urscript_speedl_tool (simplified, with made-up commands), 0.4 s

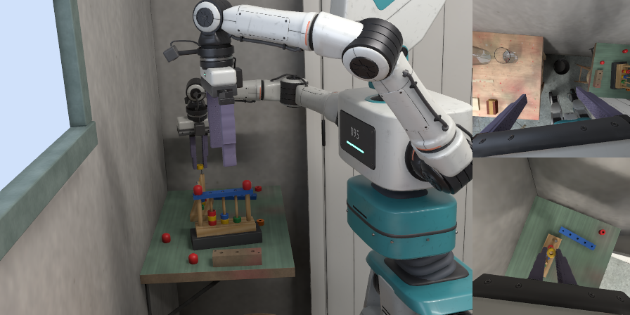R -155 598 1964, -4 98 18, 98 0 21, 22. L -46 335 1186, 0 100 0, -21 0 98, 128. Base. Camera 750, -2 28 96, 100 6 0

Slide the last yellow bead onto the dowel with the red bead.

right: speedl(in_tool([-0.018, 0.000, 0.059, 0.00, -0.02, 0.01]), a=5)
right: rq_move(255)
left: speedl(in_tool([0.000, 0.000, 0.000, 0.00, 0.00, 0.00]), a=5)
left: rq_move(0)
set_base([0.000, 0.000, 0.000])
